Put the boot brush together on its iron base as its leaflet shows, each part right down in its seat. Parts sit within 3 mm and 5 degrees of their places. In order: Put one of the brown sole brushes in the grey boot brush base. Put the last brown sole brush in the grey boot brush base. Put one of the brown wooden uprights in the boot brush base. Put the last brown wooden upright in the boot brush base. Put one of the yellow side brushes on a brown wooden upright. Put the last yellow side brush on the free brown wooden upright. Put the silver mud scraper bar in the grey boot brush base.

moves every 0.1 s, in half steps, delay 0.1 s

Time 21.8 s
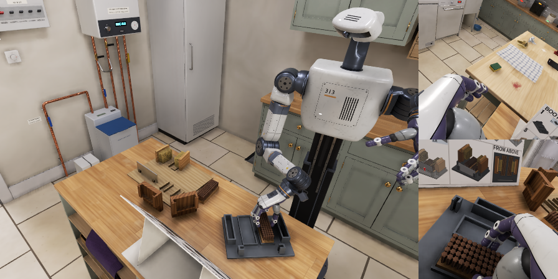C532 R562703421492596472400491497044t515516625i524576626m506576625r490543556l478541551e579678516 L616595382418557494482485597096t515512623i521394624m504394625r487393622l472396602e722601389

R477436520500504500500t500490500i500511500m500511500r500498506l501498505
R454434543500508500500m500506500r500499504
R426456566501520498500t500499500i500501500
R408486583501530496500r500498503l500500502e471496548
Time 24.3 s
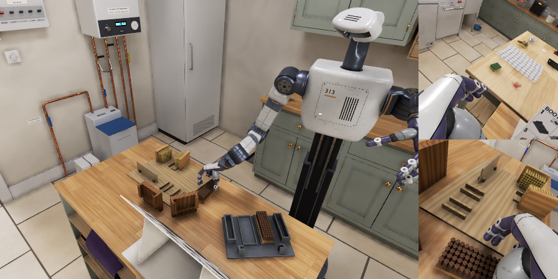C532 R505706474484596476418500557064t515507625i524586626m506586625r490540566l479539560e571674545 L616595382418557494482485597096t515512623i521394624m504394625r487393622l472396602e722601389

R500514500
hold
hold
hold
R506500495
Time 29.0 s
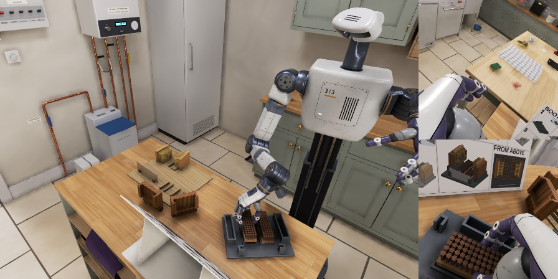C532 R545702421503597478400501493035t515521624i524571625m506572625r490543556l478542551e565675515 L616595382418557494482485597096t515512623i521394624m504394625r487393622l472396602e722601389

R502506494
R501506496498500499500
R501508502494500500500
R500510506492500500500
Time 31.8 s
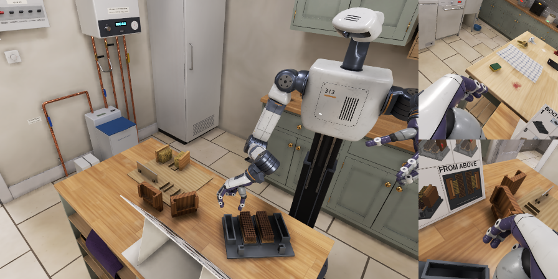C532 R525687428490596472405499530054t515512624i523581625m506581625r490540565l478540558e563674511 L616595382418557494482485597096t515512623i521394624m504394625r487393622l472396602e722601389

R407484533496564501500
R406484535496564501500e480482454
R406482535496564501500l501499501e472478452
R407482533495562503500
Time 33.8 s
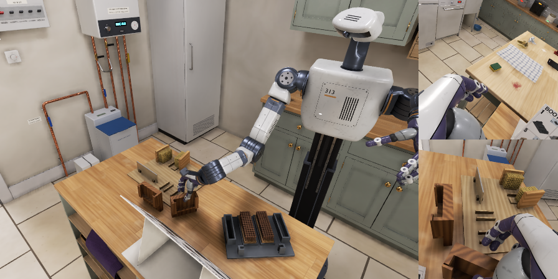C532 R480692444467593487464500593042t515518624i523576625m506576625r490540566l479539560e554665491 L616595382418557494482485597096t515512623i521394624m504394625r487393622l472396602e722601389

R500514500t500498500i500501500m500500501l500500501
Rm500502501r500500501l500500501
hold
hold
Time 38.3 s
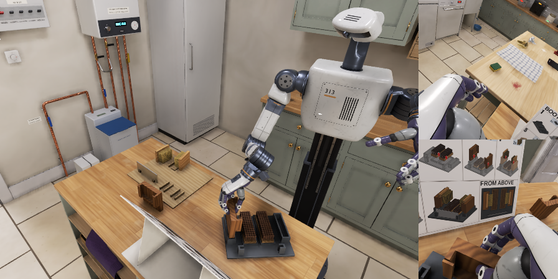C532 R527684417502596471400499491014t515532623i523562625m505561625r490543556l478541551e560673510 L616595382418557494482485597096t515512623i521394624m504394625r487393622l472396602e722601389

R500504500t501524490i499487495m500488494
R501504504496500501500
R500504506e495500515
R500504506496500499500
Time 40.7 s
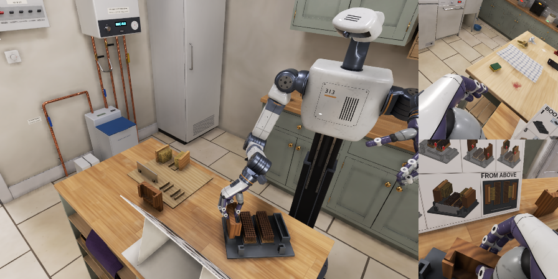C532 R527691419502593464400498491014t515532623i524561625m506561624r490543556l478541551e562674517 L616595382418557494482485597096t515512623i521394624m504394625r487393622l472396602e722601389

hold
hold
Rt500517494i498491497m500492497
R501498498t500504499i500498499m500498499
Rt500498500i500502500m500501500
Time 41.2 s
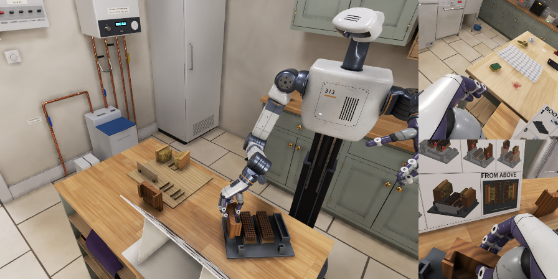C532 R527691419502593464400498491015t515531624i524561625m506561625r490543556l478541551e562674517 L616595382418557494482485597096t515512623i521394624m504394625r487393622l472396602e722601389

R501494498t500497500i500504500m500504500
R500474500t500494500i500507500m500507500r500499501l500500501
R495452503t500487500i500513500m500514500r500498504
R472436510500498500500t500490500i500510500m500511500l501498505
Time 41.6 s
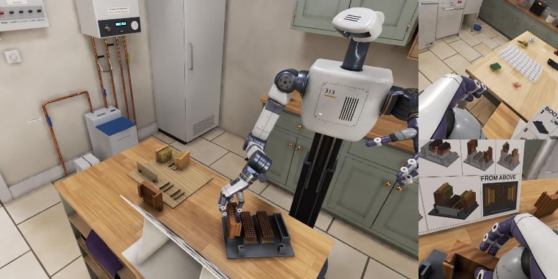C532 R527688419502593464400498491025t515527624i524567625m506566625r490543556l478541552e562674516 L616595382418557494482485597096t515512623i521394624m504394625r487393622l472396602e722601389

R443432523502492501500r500498506l500499503
R409454538505482506500m500501500r500500504l501497504e429472535
R388482548507472512500t500500501i500500501r500500503l501498503e422464567
R376500553510466522500r500500502e424456582
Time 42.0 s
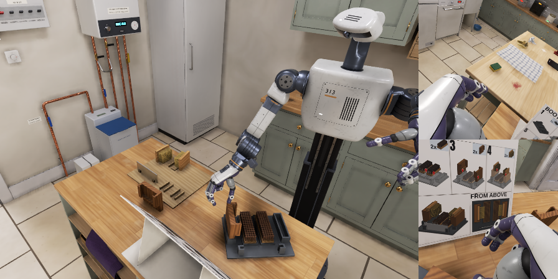C532 R511677425502594467402495479042t515518624i524575625m506575625r490541563l479538557e549669521 L616595382418557494482485597096t515512623i521394624m504394625r487393622l472396602e722601389

R375502555512462529500r500500502e429448585
R378504553513462527500r500500502l500501501e432442582
R376504553511460520500r500500502e431432578
R376506551504458499500l500501501e432426559
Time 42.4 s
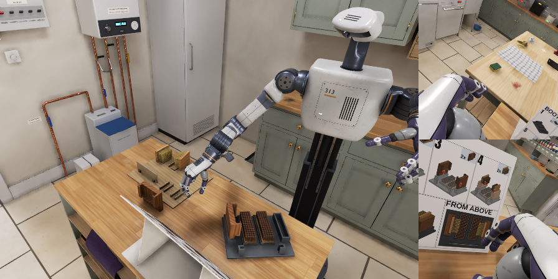C532 R489678435494596474412482456041t515518625i524575626m506575625r490541565l479538558e538661534 L616595382418557494482485597096t515512623i521394624m504394625r487393622l472396602e722601389

R374506552502458480500l500500501e448444522
R381502548498462470500l500500501e459460484
R392502541496464470500e458462460
R401502537495468474500
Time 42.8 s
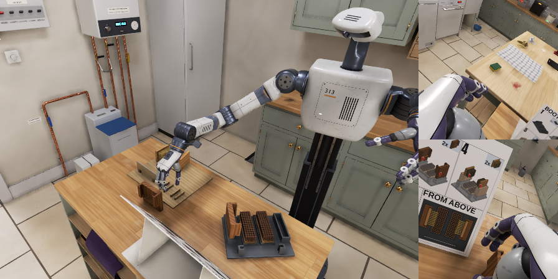C532 R465679445514596476426494433041t515518625i524575626m506575625r490541566l479539559e527649539 L616595382418557494482485597096t515512623i521394624m504394625r487393622l472396602e722601389

R398504541497474482500
R409512540498480491500
R438526527
R469534514
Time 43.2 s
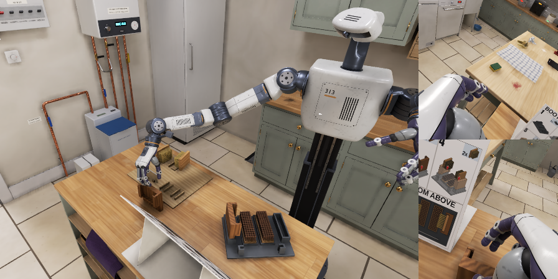C532 R446681453529593478439500421041t515518625i524575626m506575625r490541566l479539559e516638524 L616595382418557494482485597096t515512623i521394624m504394625r487393622l472396602e722601389

R490526505502500501500
hold
hold
hold
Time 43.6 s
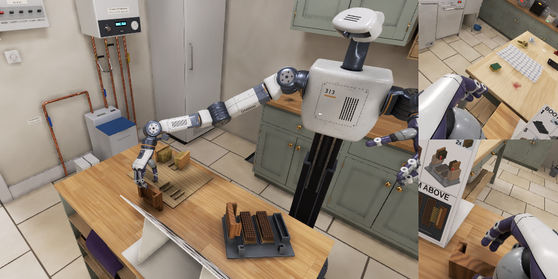C532 R444684454529593478439500421041t515518625i524575626m506575625r490541566l479539559e516637522 L616595382418557494482485597096t515512623i521394624m504394625r487393622l472396602e722601389

hold
hold
R499514502
R499526502
R500536500
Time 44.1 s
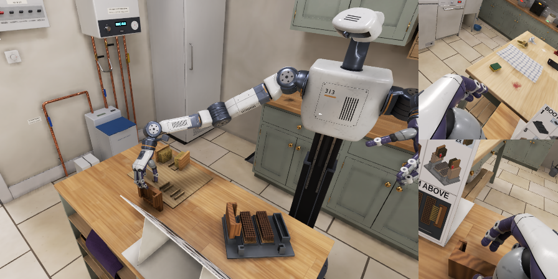C532 R444686454529593478439501421041t515518625i524575626m506575625r490541566l479539559e516637522 L616595382418557494482485597096t515512623i521394624m504394625r487393622l472396602e722601389

R498538499499500502500
R500534500
R500526500
R500514500
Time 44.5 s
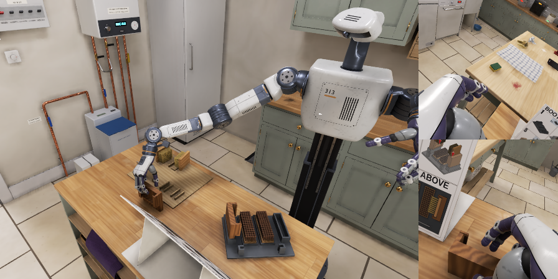C532 R444693454528593478439500421041t515518625i524575626m506575625r490541566l479539559e517639519 L616595382418557494482485597096t515512623i521394624m504394625r487393622l472396602e722601389

R500506500
hold
hold
hold
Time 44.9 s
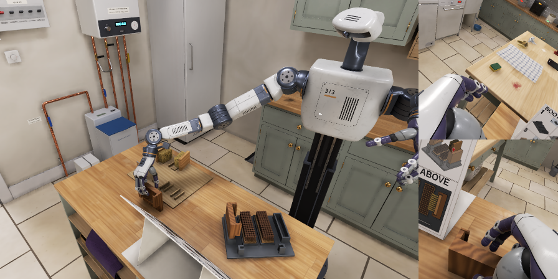C532 R444694454528594478439500421041t515518625i524575626m506575625r490541566l479539559e517639518 L616595382418557494482485597096t515512623i521394624m504394625r487393622l472396602e722601389

Rt500512500i500487500m500489501
Rt500513500
Rt500513500i500486500m500488500
Rt500505499
Rt500500499i500498499m500499499
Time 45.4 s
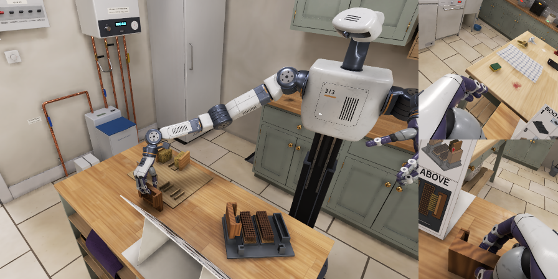C532 R444694454528594478439500421019t515530625i524563626m506564626r490541566l479539559e517639518 L616595382418557494482485597096t515512623i521394624m504394625r487393622l472396602e722601389

Rt501511496i498493497m500495498r500500499l500500499
Rt503522492i498489495m500491495r500500497l501500497
Rt504530488i497485494m499487494
R500486500m499487494r500500497
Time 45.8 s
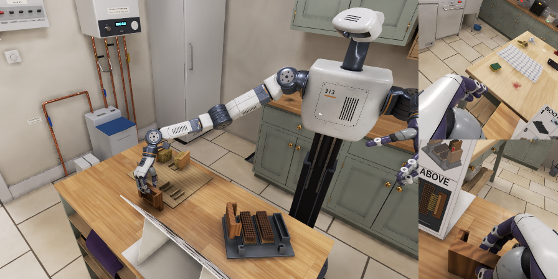C532 R444694454528594478439500421015t515531624i524561625m506562625r490541565l479539558e517639518 L616595382418557494482485597096t515512623i521394624m504394625r487393622l472396602e722601389

R500462500r500500497l501501497
R500430500
R502402501i498485494r500500497
R511386499500502500500i498485495r500500497l500500498
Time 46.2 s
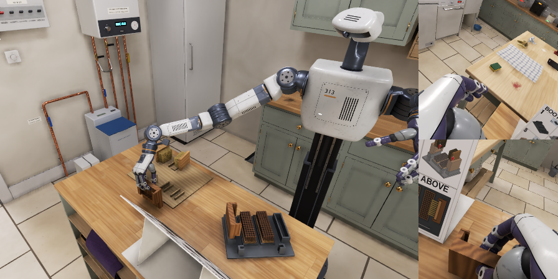C532 R444688454528594478439500421014t515532624i523561625m506561624r490541561l479540555e517638521 L615595382418557494482485597096t515512623i521394624m504394625r487393622l472396602e722601389

R529380494500506500500
R558394486500510500500t503526490i498486495m500488495r500501497l500501498
R588416478500514500500
R612450473501518498500t503525491m499489495l500501499
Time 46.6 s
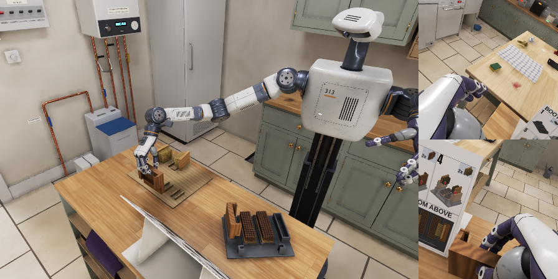C532 R450665453526594477435500424014t515532624i524561626m506561624r490541558l479540552e516636531 L615595382418557494482485597096t515512623i521394624m504394625r487393622l472396602e722601389

R626476471500522500500t503524491i497487495r499501499
R631494468500524500500t504523492i497488496l499501499
R632502468500524500500t504522492m500489495r499501499
R631502468501524498500m500490495r500501499
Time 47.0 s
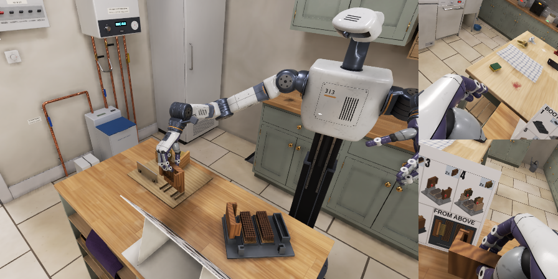C532 R474659447522594475425500434014t514532624i524561625m506561625r490542557l478541551e522641543 L616595382418557494482485597096t515512623i521394624m504394625r487393622l472396602e722601389

R631502468502526499500t503521492
R631502466502526501500
R631502468502524501500
R629502467501524498500
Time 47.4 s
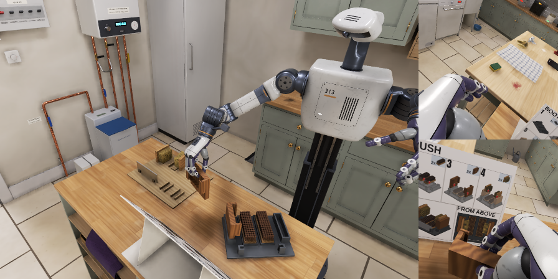C532 R500660441516595472414500449014t515532624i524561626m506561624r490543556l478542551e527649542 L616595382418557494482485597096t515512623i521394624m504394625r487393622l472396602e722601389

R629500467501526498500
R631502468502526499500
R632502468504524501500
R615502472502520501500
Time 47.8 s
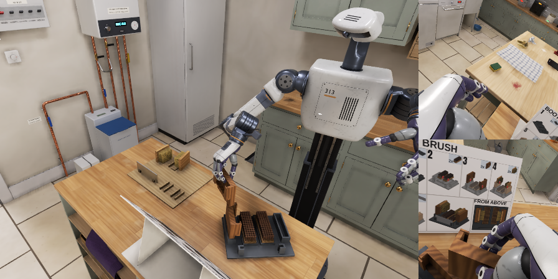C532 R525660434511595470406500465014t515532624i524561626m506561624r490543556l478542551e534658529 L616595382418557494482485597096t515512623i521394624m504394625r487393622l472396602e722601389

R582500478502514501500
R552502486502510499500
R541502489502508499500
R541500487500506500500e583542458
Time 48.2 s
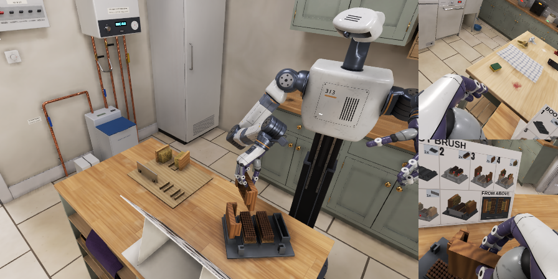C532 R543661430507595470403500476014t515532624i524561626m506561624r490543556l478542551e542664514 L616595382418557494482485597096t515512623i521394624m504394625r487393622l472396602e722601389

R541500489500506500500e647564454
R557504490502510499500e682562450
R589506481504516499500e690538444
R614512473504518501500e671516453
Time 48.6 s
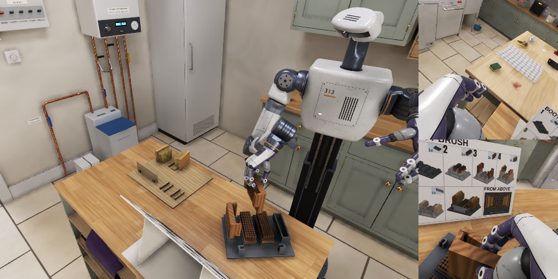C532 R552661428506595470402501481014t515532624i524561626m506561624r490543556l478542551e566674505 L615595382418557494482485597096t515512623i521394624m504394625r487393622l472396602e722601389

R619526471502516501500e617504478
R604550474500512500500e557504504
R572574482500506500500e498506527
R538582491e464508535
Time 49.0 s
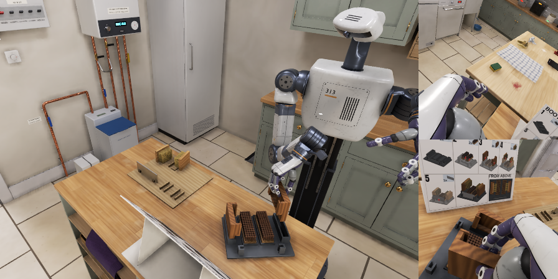C532 R574666422503595470400501493014t515531624i524561626m506561624r490543556l478542551e591676500 L616595382418557494482485597096t515512623i521394624m504394625r487393622l472396602e722601389

R513570500e469508533
R502548501e486506525
R502522501
hold
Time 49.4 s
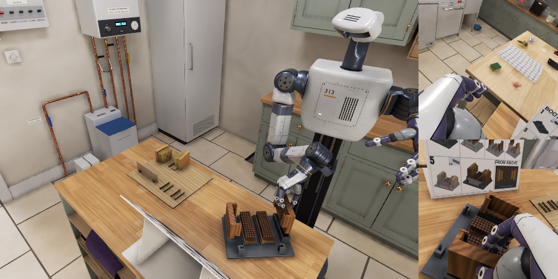C532 R579680421502596470400500493014t515531624i524561626m506561624r490543556l478542551e586678506 L615595382418557494482485597096t515512623i521394624m504394625r487393622l472396602e722601389

hold
hold
hold
hold
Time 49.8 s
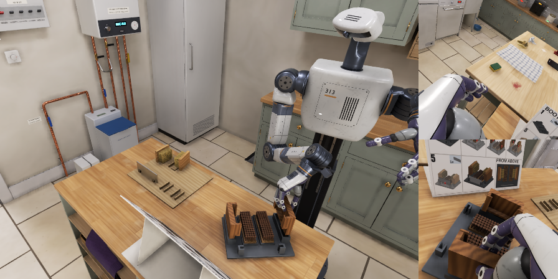C532 R580681421503596470400501493014t515531624i524561626m506561624r490543556l478542551e586677507 L616595382418557494482485597096t515512623i521394624m504394625r487393622l472396602e722601389

hold
R499502502499502502500
R499504504499504504500
R500506506499504504500
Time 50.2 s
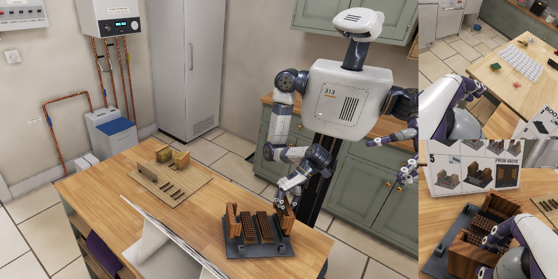C532 R579682421501595470400499494014t515531624i524561626m506561624r490543556l478542551e586678507 L616595382418557494482485597096t515512623i521394624m504394625r487393622l472396602e722601389

R501506504
R499508502499502502500
R500508500
R501508496
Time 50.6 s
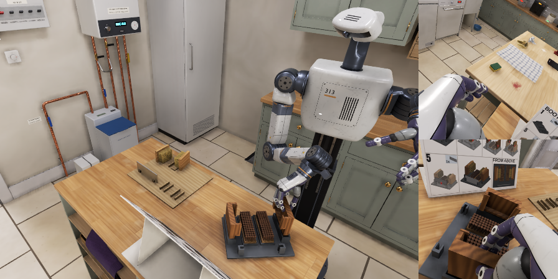C532 R579683422499595470400498496014t515531624i524561626m506561624r490543556l478542551e586678508 L616595382418557494482485597096t515512623i521394624m504394625r487393622l472396602e722601389

R501506496498500499500
R500504500
R499504504496500499500
R501504504496500501500
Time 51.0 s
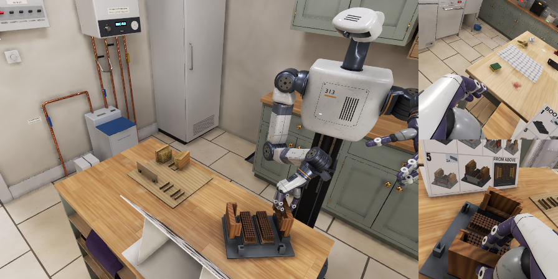C532 R579684421500595469400498496014t515531624i524561626m506561624r490543556l478542551e587678509 L616595382418557494482485597096t515512623i521394624m504394625r487393622l472396602e722601389

R500504506496500501500
R500504506496500501500
R498506506494500498500
R500506506494500498500
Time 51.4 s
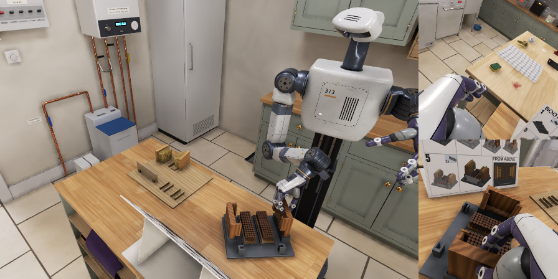C532 R579685422500594466400498496014t515532624i524561626m506561624r490543556l478542551e586678512 L616595382418557494482485597096t515512623i521394624m504394625r487393622l472396602e722601389

R500506506
R499506502
R500508500
R500510500
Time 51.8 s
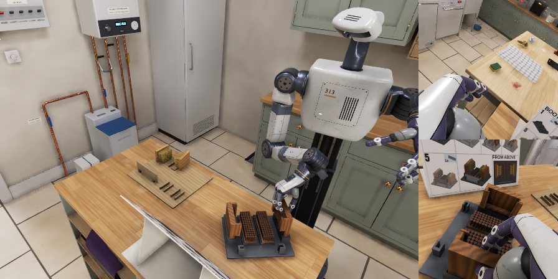C532 R579687423500593464400499496014t515532624i524561626m506561624r490543556l478542551e586679515 L616595382418557494482485597096t515512623i521394624m504394625r487393622l472396602e722601389

R500512500
R500512500
R499510502
R499510502
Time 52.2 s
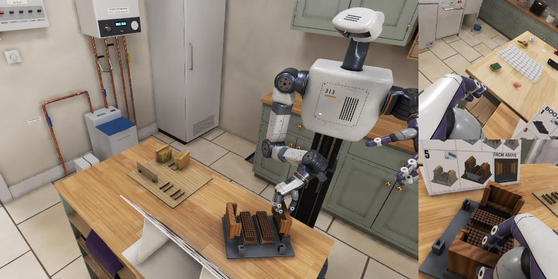C532 R579690423500593464400499496014t515531624i524561626m506561624r490543556l478542551e586679516 L616595382418557494482485597096t515512623i521394624m504394625r487393622l472396602e722601389

R500510500
R500510500
R500510500
R500512500
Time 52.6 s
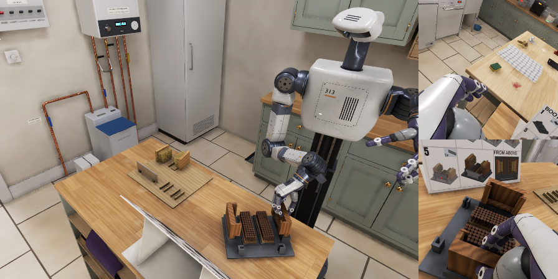C532 R579691423500593464400499496014t515531624i524561626m506561624r490543556l478542551e586679517 L616595382418557494482485597096t515512623i521394624m504394625r487393622l472396602e722601389

R500514500
R500498500t503523492i498487495m499489496
R498498499
R498500499500500500500
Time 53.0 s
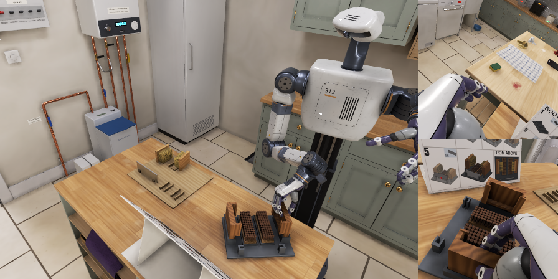C532 R579691423500593464400499496014t515531624i524560625m506561624r490543556l478542551e587679517 L616595382418557494482485597096t515512623i521394624m504394625r487393622l472396602e722601389

hold
hold
R500500500
Rt501512497i499493498m500495498
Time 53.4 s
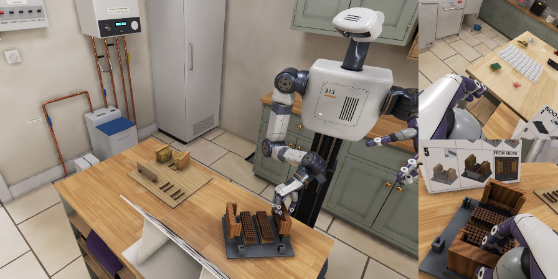C532 R579691423500593463400499496014t515531624i524560625m506561625r490543556l478542551e587679517 L616595382418557494482485597096t515512623i521394624m504394625r487393622l472396602e722601389

Rt500501500i499500500m500499500
R500498500t500498500i500502500m500502500
R500496500t500496500i500504500m500504500
R500484500t500492500i500511500m500510500r500499502l500499501
R500464500t501492500i500510500r500497503l501497503
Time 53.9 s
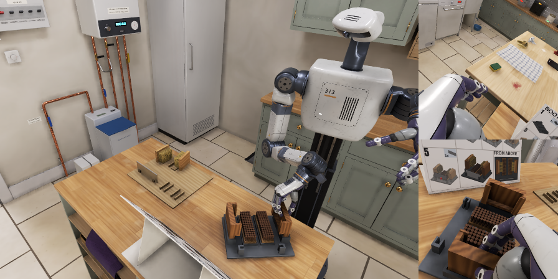C532 R579691423500593463400499496019t514528624i524562625m506563625r490543556l478542551e587679517 L616595382418557494482485597096t515512623i521394624m504394625r487393622l472396602e722601389

R488444511t501496500i500507500r500498506l500499504
R466432532502502501500r500499504l501499503e479498494
R437444557504504499500t500501500r500500503l501500506e461498518
R415472577507506498500i500499500r500501504e452498548
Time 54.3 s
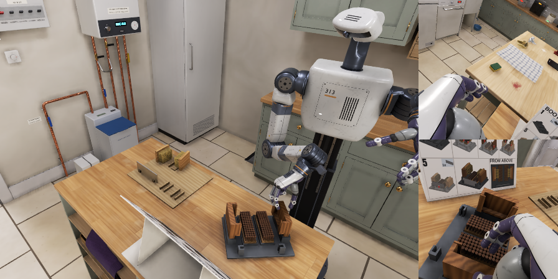C532 R575679427500593464400498497035t515522624i524572626m506571625r490540561l478540555e583678516 L616595382418557494482485597096t515512623i521394624m504394625r487393622l472396602e722601389

R402496592509510498500e454496572
R399506595513514500500r500500502e454492576
R402506592514516502500r500500502e481492570
R400506591513518504500r500499501e512496564
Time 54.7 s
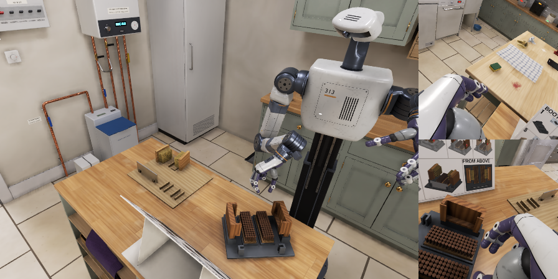C532 R558678443499595469400500503034t515522624i524571626m506571625r490541565l479539559e576678527 L615595382418557494482485597096t515512623i521394624m504394625r487393622l472396602e722601389

R402506592513518506500e524496561
R401506594512518508500e521492556
R399506593512518508500e516490553
R399508595510520507500
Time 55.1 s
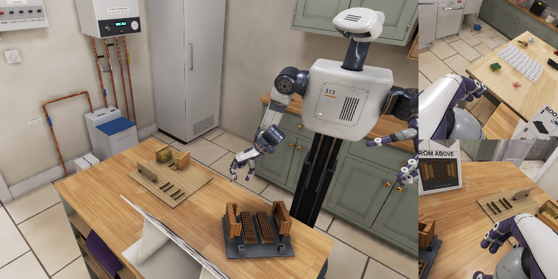C532 R538679462493597478401496514034t515522624i524571626m506571625r490540566l479539559e579676540 L616595382418557494482485597096t515512623i521394624m504394625r487393622l472396602e722601389

R397508595510520503500
R397508593509518497500
R397506593508516488500e464484531
R397506595507516483500e453482524
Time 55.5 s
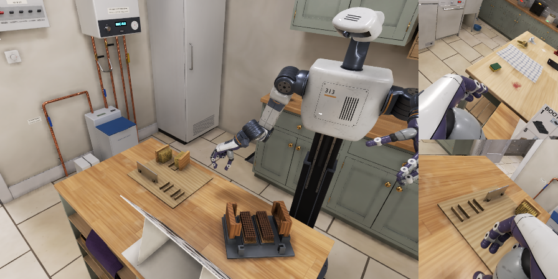C532 R517681481490598485404494527034t515522624i524571626m506571625r490540566l479539559e577673549 L616595382418557494482485597096t515512623i521394624m504394625r487393622l472396602e722601389

R394506596508516479500e445482517
R392506595507516477500e434474520
R395506592506516479500e433470522
R394504596507514483500e438468519
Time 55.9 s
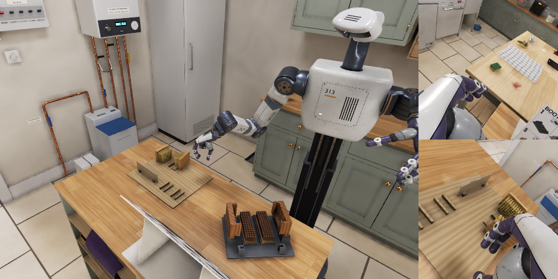C532 R496682500503600491407506537034t515522624i524571626m506571625r490540566l479539559e566669553 L616595382418557494482485597096t515512623i521394624m504394625r487393622l472396602e722601389

R402506590505512489500e450472514
R410508584504508493500e460474515
R428518566e473480513
R456532541502502501500
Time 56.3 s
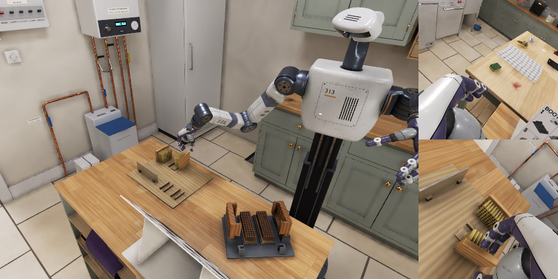C532 R476683519512599493412514545034t515522624i524571626m506571625r490540566l479539559e555663557 L616595382418557494482485597096t515512623i521394624m504394625r487393622l472396602e722601389

R482534520
R494520507
hold
hold
